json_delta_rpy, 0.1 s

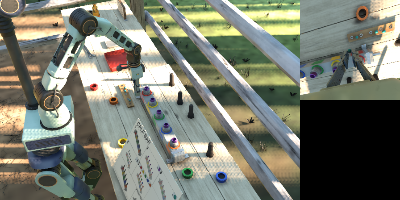R 444 227 107, 0 0 -100, -15 99 0, 13. Base. Camera 309 -1188 1268, 11 75 -65, 98 -19 -5

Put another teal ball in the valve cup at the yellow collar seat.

{"arm": {"position": {"x": 14.4, "y": -14.3, "z": 9.2}, "grip": 0.08}}
